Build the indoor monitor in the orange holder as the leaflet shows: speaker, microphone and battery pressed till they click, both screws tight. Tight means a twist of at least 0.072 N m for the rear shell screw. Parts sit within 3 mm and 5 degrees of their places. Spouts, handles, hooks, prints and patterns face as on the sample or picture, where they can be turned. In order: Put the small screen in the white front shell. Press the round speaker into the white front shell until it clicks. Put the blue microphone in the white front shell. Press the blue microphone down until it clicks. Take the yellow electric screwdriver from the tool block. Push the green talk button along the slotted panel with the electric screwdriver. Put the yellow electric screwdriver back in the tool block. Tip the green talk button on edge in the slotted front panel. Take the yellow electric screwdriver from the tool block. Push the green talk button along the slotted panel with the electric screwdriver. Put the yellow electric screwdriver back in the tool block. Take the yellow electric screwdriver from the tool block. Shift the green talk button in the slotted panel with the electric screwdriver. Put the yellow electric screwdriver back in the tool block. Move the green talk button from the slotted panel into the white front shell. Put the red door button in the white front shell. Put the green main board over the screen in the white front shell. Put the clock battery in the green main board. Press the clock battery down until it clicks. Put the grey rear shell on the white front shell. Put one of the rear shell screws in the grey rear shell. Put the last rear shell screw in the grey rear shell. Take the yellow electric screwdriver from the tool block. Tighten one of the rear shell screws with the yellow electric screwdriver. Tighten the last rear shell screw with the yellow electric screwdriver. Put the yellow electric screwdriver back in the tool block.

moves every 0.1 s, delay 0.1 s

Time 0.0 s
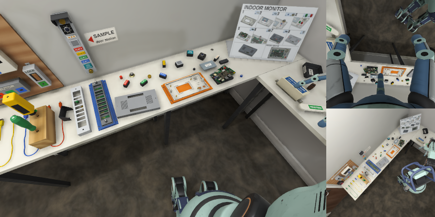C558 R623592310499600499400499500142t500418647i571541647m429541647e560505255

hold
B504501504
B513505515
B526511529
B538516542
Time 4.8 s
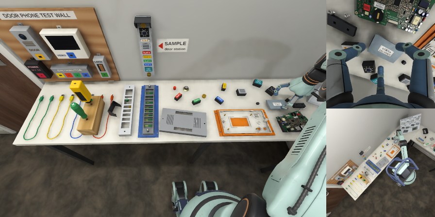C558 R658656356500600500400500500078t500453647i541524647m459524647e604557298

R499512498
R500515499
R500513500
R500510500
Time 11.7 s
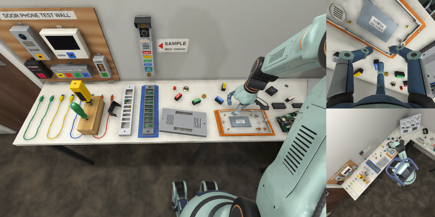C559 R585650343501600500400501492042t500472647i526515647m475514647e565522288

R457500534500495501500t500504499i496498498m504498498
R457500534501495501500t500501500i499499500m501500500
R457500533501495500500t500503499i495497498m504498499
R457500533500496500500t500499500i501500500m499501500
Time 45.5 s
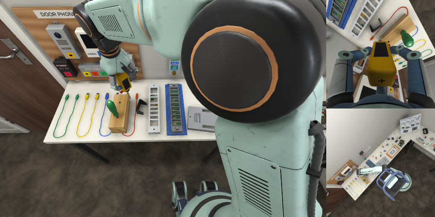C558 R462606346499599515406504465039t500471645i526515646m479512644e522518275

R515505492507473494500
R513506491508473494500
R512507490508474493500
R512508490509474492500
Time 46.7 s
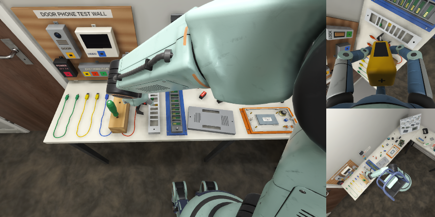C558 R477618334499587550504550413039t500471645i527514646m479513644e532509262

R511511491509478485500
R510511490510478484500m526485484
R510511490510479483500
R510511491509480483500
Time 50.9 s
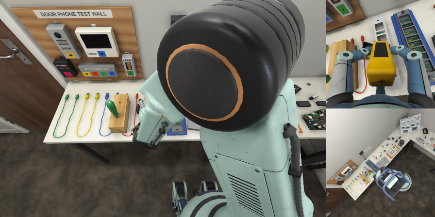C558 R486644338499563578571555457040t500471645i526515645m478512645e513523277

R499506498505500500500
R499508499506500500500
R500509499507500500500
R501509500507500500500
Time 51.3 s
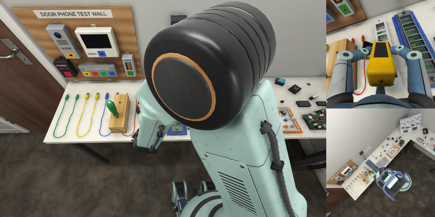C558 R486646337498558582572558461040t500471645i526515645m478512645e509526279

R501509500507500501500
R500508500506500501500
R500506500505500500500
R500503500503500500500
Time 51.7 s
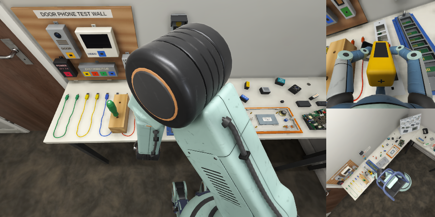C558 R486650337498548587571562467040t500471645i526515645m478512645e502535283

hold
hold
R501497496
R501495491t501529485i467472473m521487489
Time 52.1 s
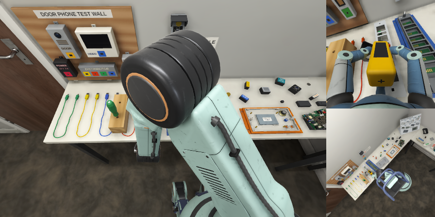C558 R486651337498547588571562468040t500471645i526515645m478512645e501535283

R501493487
R500491485500500499500
R500488487499500500500
R500485491496500501500
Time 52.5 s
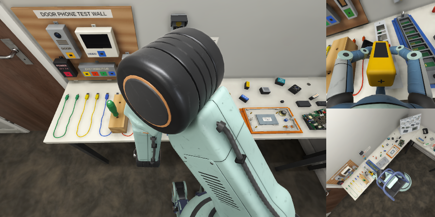C558 R486647332498547588572562468040t500471645i526515645m478512645e502531279

R501479500491502502500
R500473509488503503500
R500474515485504504500
R500478519484504505500
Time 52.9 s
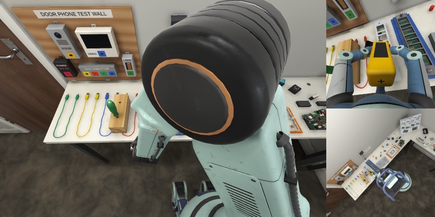C558 R486640332499557582569560460040t500471645i526515645m478512645e512521273

R499480521484505505500
R499480522483505504500
R499482522483505504500
R499484523484504503500
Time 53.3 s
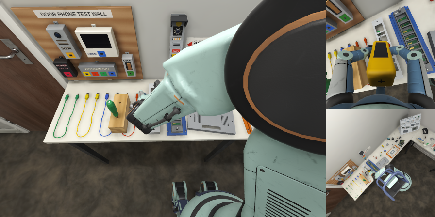C558 R486631341500577563560551438040t500471645i526515645m478512645e528513269

R498486525484504503500
R498489523485504502500
R498493518489503501500
R498496510493501501500t501529485i468472474m520488490
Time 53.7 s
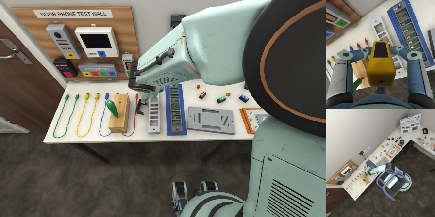C559 R485625351500590544554537424040t500471645i526515645m478512645e529514273

R500498504496500501500
hold
hold
hold
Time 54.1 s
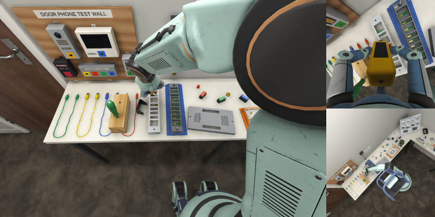C558 R485625353499592539553534422040t500471645i526515645m478512645e529515274

hold
R499502500
R499505501500501500500
R499507502
R499507502499500500500
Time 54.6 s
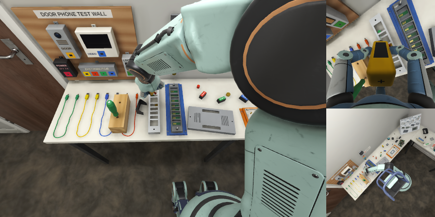C558 R485627353499592539553534422040t500471645i526515645m478512645e528516275

R500507503
R500508503
R500508503501500500500t501529485i468471473
R500508502502499500500
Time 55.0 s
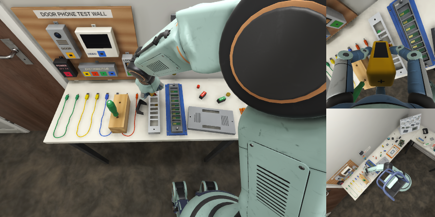C558 R484630354499592539553533422040t500471645i526515645m478512645e527518278

R501508498505498499500
R502509493508497499500
R501509490510497499500
R500508488511497499500
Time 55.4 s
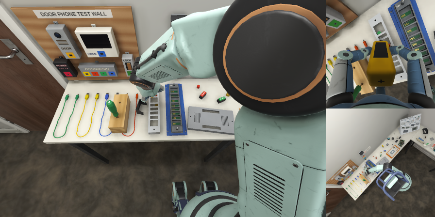C559 R485634354499589545555538426040t500471645i526515645m478512645e527518277

R501508489511497498500
R501509490511497498500t501529485i468471474m519488490
R501508493509498499500
R500506494507499500500
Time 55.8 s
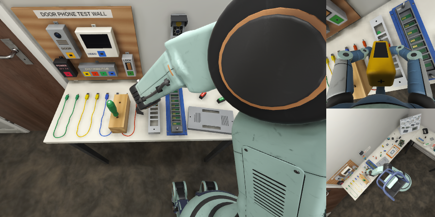C558 R485638349499580560560549437040t500471645i526515645m478512645e524518276

R500503496504499500500
R500501499
hold
hold
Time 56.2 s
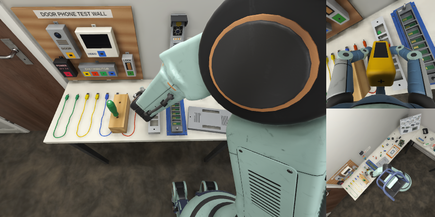C558 R485639348498577564561552440040t500471645i526515645m478512645e523518276

Rt501529485m518489491
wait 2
R498499500
R496499500
R496500499501500500500
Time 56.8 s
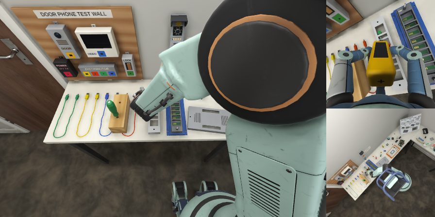C558 R484639348498577564561552440040t500471645i526515645m478512645e522518276

R497501499502500500500
R500501499
R503500500
R504499500
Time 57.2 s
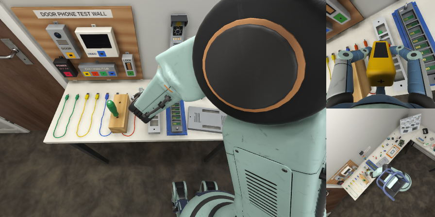C558 R484639348498576565561553441040t500471645i526515645m478512645e522519277

R504499500
R504500500
R504499500
R503496497
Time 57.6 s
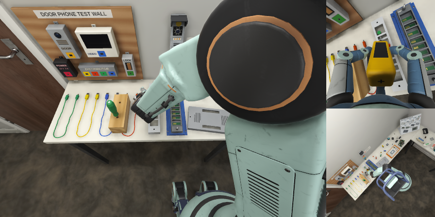C558 R486639348498576565561553441040t500471645i526515645m478512645e523518277

R501493494
R500491491
R500489490
R500487492498502501500
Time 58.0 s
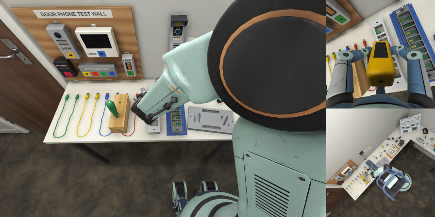C558 R486636345498576565561553441040t500471645i526515645m478512645e525516273

R500485497496503502500t501529485i469470474m517489492
R500483505492506504500
R499482512488509506500
R498484518487510507500
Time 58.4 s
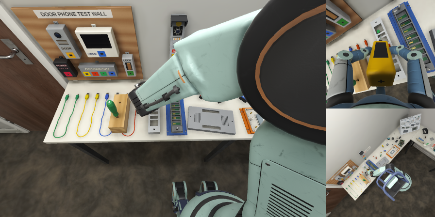C558 R486629346499583556552549430040t500471645i526515645m478512645e529513270

R497488521487511507500
R497490522487511506500
R497490522486511505500
R498491521486511505500t501529485m517490492
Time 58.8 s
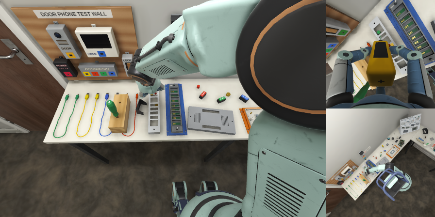C558 R485625354499591542537539416040t500471645i526515645m478512645e530514273

R497492521487511505500t501529485
R497494523487512504500t501529485
R497496524486512503500t501529485
R498498525486511502500t501529485
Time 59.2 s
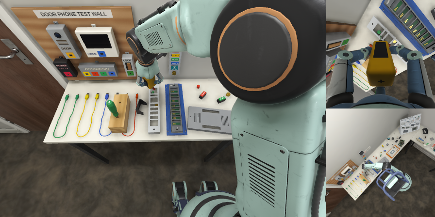C558 R484622364499598519516519403040t500471645i526515645m478512645e526523286

R498498524488510501500t501529485
R499498519491509501500t501529485m516489492
R499499512494506501500t501529485
R500499506497503500500t501529485
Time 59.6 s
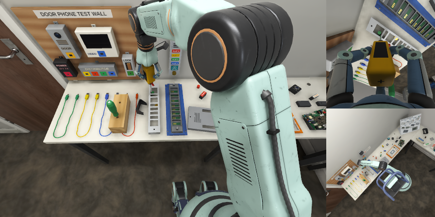C559 R483622372498600504504505400040t500471645i526514645m478512645e523533296

Rt501529485
Rt501529485
Rt501529485
Rt501529485
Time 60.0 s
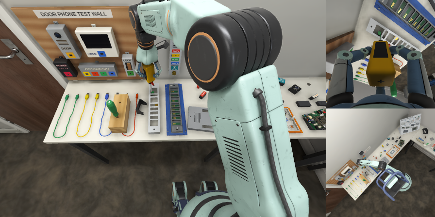C558 R483622373499600504503504400040t500471645i526514645m478512645e523534296

Rt501529485
Rt501529485
Rt501529485
Rt501529485
R499501500499500501500t501529485
R498504500t501529485
R498506501t501529485
R499506500t501529485
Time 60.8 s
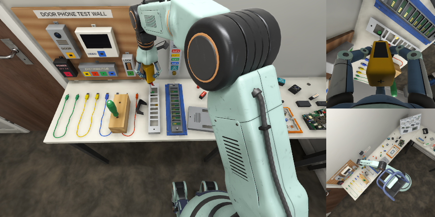C558 R483623373498600503503503400040t500471645i526514645m478512645e523535297

R500506500t501529485
R500506500t501529485
R500506500t501529485
R500506500t501529485
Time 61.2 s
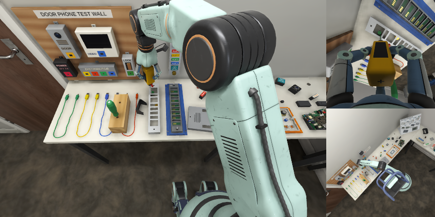C558 R483626373498600503503503400040t500471645i526514645m478512645e522536298

R500505500t501529485
R501505501t501529485
R502503502t501529485
R503501503t501529485
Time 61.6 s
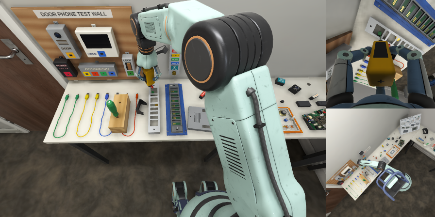C558 R483628373498600503503503400040t500471645i526514645m478512645e522537298

R503499503t501529485
R503499503t501529485
Rt501529485
Rt501529485
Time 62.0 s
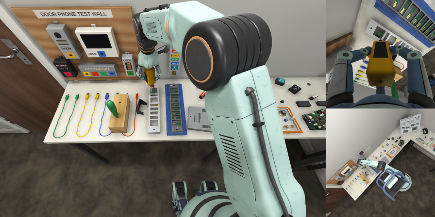C558 R484628374498600503503503400040t500471645i526514645m478512645e523537299

Rt501529485
Rt501529485
Rt501529485
Rt501529485
Rt501529485
R501499501t501529485
R502499502t501529485
R502500502t501529485
R502500502t501529485
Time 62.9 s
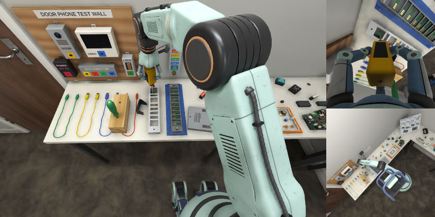C558 R484628375498600503503503400040t500471645i526514645m478512645e523537299

Rt501529485
Rt501529485
R500499500t501529485
Rt501529485
Rt501529485
Rt501529485
Rt501529485
R499497498t501529485
R498493497t501529485
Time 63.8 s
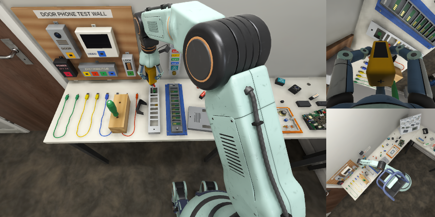C558 R485628375498600503503503400040t500471645i526514645m478512645e523537299

R497485497t501529485
R497477497t501529485
R496468496t501529485
R495462494500501500500t501529485
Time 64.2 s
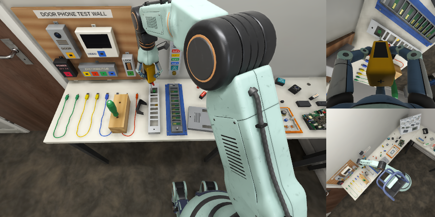C559 R484621374498600503503503400040t500471645i526514645m478512645e523534297

R490464491500507500500t501529485
R486469489500515501500t501529485
R484481489499522501500t501529485
R483491490499526501500t501529485
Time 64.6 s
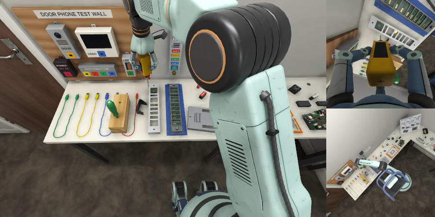C558 R480608371498600504491504400040t500471645i526514645m478512645e523531293

R483498491499527501500t501529485
R483499491499528501500t501529485
R484500491499528501500t501529485
R484500491499527501500t501529485
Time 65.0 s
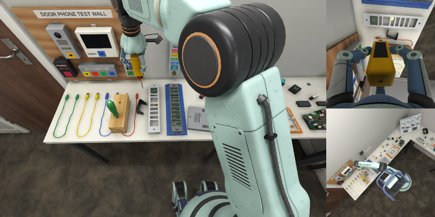C558 R471605366498600503448502415040t500471645i526514645m478512645e519531291

R484500491499527501500t501529485
R483500491499528501500t501529485
R483500491499528501500t501529485
R483500491499528501500t501529485
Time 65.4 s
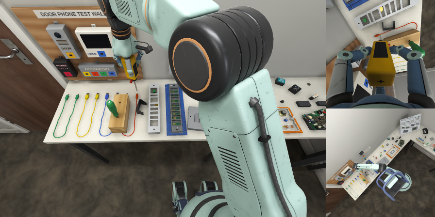C558 R465606363499600503421501439040t500471645i526514645m478512645e516532291

R483500490499528501500t501529485
R484499490499528501500t501529485
R484499491499528501500t501529485
R484500491500527501500t501529485
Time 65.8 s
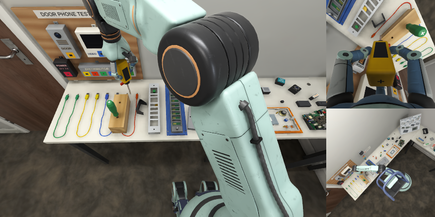C558 R457606358499600503402499482040t500471645i526514645m478512645e512533290

R484500491500527501500t501529485
R484500491499527501500t501529485
R484500491499527501500t501529485
R484499491500526501500t501529485
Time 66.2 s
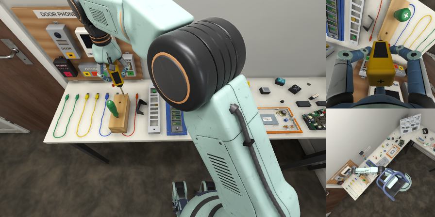C558 R450606355499600503403499523040t500471645i526514645m478512645e508535288

R488499493500520501500t501529485
R493500495499513501500t501529485
R497500498499507500500t501529485
R499499500500502500500t501529485
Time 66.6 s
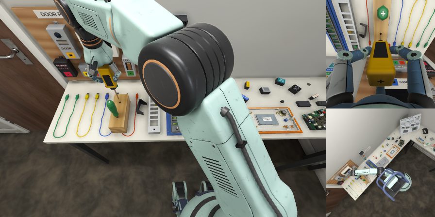C558 R445606352499600502412498548040t500471645i526514645m478512645e506536288

Rt501529485
Rt501529485
Rt501529485
Rt501529485
Rt501529485
Rt501529485
R500500500t501529485
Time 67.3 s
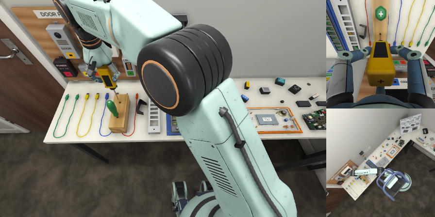C558 R445606352499600503412498548040t500471645i526514645m478512645e506536288

R500504500t501529485
R501509500t501529485
R501512500t501529485
R500513500t501529485
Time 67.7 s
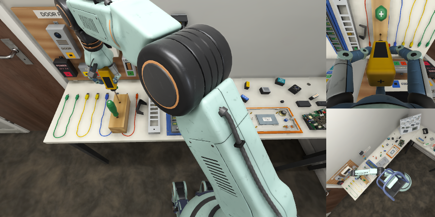C558 R445609352499600503412498548040t500471645i526514645m478512645e506536288

R500513500t501529485
R500513500t501529485
R500517500t501529485
R500521500t501529485
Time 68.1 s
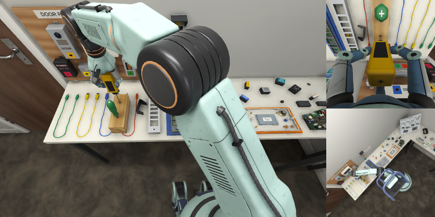C558 R445615352499600503412498548040t500471645i526514645m478512645e505537289

R500524500t501529485
R500524500t501529485
R500519500t501529485
R500513500t501529485
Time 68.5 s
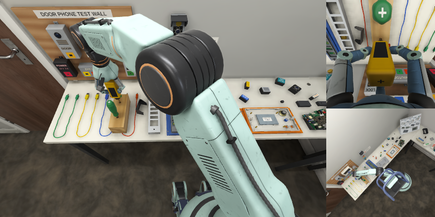C558 R445625352499600502412498548040t500471645i526514645m478512645e504539290

R500506500t501529485
Rt501529485i469470474
Rt501529485
Rt501529485
R500500499t501523489i472478481m513492494
Rt500508497i491491496m504497498
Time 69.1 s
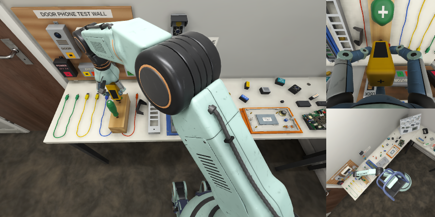C558 R445628352499600503412498548040t500471645i526514645m478512645e504540291

Rt500499500i501500500m499501500
R500499500t500497500i503501500m498502500
Rt500497500i503501500m497502500
hold
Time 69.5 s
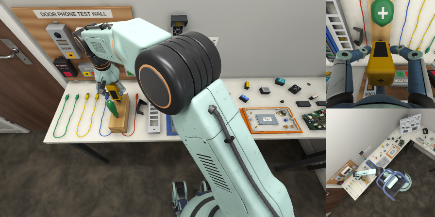C558 R445628352499600503412498548046t500467646i529516646m476513645e504540291

hold
Rt500501500m497502500
Rt500495501i505503501m492505501
R500497500t500489501i510506501m487508501
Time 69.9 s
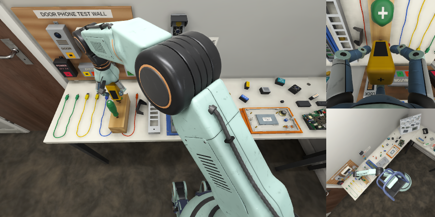C558 R445628352499600503412498548050t500466646i530516646m473515646e504540291

R500492500t500489501
R500485500i506504500
R500478499499500499500t500497500m497502500
R500471499
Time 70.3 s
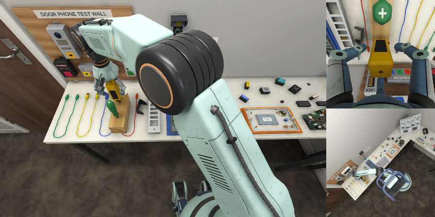C558 R445622352500600502412499548074t500455647i539522647m461522646e505539290

R500467499499500500500m499501500
R500469499499500500500
R500475500
R500483500499500499500
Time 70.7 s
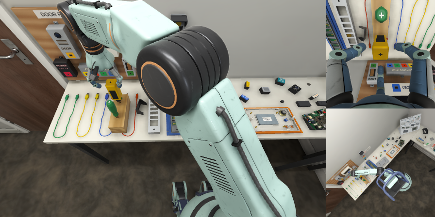C558 R445609352500600501412499548075t500454647i540523647m460523646e505537289

R501490500
R501496500
hold
hold
